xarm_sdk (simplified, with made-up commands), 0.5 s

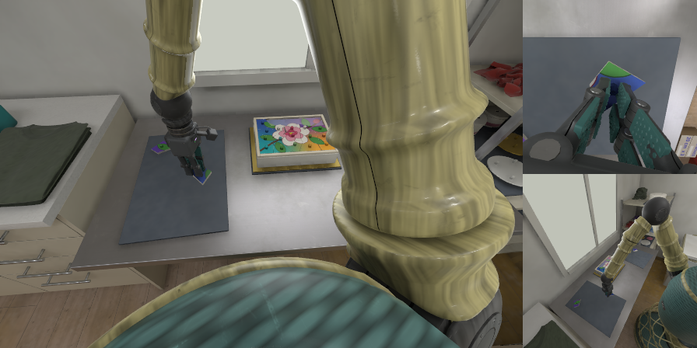R 601 -102 926, 0 1 -100, -76 65 1, 11. Base. Head -32 50. Camera 116 -41 1430, 55 -34 -77, -52 -85 0
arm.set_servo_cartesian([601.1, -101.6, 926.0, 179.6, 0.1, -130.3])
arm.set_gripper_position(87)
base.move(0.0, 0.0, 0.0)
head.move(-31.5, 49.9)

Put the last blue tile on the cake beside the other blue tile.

arm.set_servo_cartesian([646.3, -226.9, 925.0, 180.2, 0.1, -170.9])
arm.set_gripper_position(70)
